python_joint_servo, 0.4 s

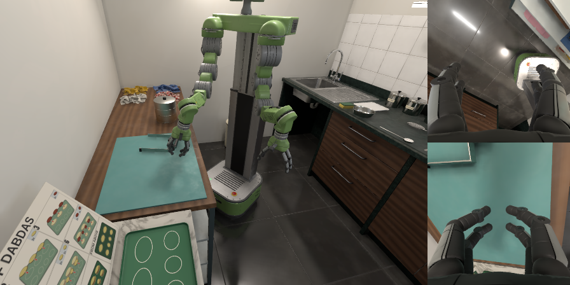R joints -30 36 21 43 125 119 37, 612 40 88, 17 -20 -97, -63 73 -26, 26, tips 18 -21 147, 18 20 146, -18 21 147, -18 -20 146. L joints 44 -21 59 75 61 -149 107, 343 453 83, 0 0 -100, 0 -100 0, 126, tips 18 74 147, 18 -74 147, -18 -74 147, -18 74 147. Torso joints 710. Base. Camera 1161 737 708, -65 -54 -54, -65 76 3
right.servo_j([-0.531, 0.627, 0.362, 0.747, 2.182, 2.070, 0.651])
right.gripper.move(0.026)
right.move_thumb(0.018, -0.021, 0.147)
right.move_index(0.018, 0.020, 0.146)
right.move_middle(-0.018, 0.021, 0.147)
right.move_ring(-0.018, -0.020, 0.146)
left.servo_j([0.773, -0.367, 1.028, 1.314, 1.066, -2.602, 1.863])
left.gripper.move(0.126)
left.move_thumb(0.018, 0.074, 0.147)
left.move_index(0.018, -0.074, 0.147)
left.move_middle(-0.018, -0.074, 0.147)
left.move_ring(-0.018, 0.074, 0.147)
torso.move(0.710)
base.move(0.000, 0.000, 0.000)

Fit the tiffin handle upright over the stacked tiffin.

right.servo_j([-0.531, 0.635, 0.354, 0.740, 2.184, 2.065, 0.656])
right.move_thumb(0.018, -0.021, 0.146)
right.move_index(0.018, 0.021, 0.146)
right.move_middle(-0.018, 0.021, 0.146)
right.move_ring(-0.018, -0.021, 0.146)
left.servo_j([0.773, -0.360, 1.024, 1.309, 1.064, -2.600, 1.861])
base.move(-0.063, -0.077, -0.015)
